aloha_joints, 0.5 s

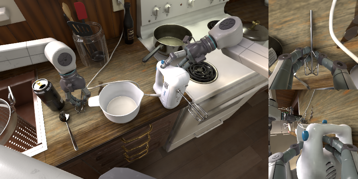R joints 83 24 -92 63 -38 77 -103, 537 46 1069, -43 72 -55, 41 -39 -83, 46, tips 0 -30 145, 12 29 146, -12 36 146. L joints 82 85 -95 113 -91 79 -35, 365 374 933, -12 -6 -99, 45 -89 0, 4, tips 0 9 145, 12 -13 147, -12 -12 146. Torso joints 311. Camera 104 27 1482, 57 21 -79, 32 -95 -2
[1.432, 1.478, -1.666, 1.975, -1.596, 1.379, -0.609, 0.03, 0.000, 0.009, 0.145, 0.012, -0.013, 0.147, -0.012, -0.012, 0.146, 1.440, 0.419, -1.602, 1.103, -0.669, 1.344, -1.793, 0.36, 0.000, -0.030, 0.145, 0.012, 0.029, 0.146, -0.012, 0.036, 0.146, 0.311]

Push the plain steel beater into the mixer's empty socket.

[1.475, 1.516, -1.603, 2.019, -1.552, 1.476, -0.603, 0.00, 0.000, -0.019, 0.127, 0.012, 0.011, 0.135, -0.012, 0.011, 0.134, 1.439, 0.420, -1.601, 1.104, -0.667, 1.346, -1.794, 0.25, 0.000, 0.001, 0.133, 0.012, 0.003, 0.138, -0.012, 0.012, 0.140, 0.311]
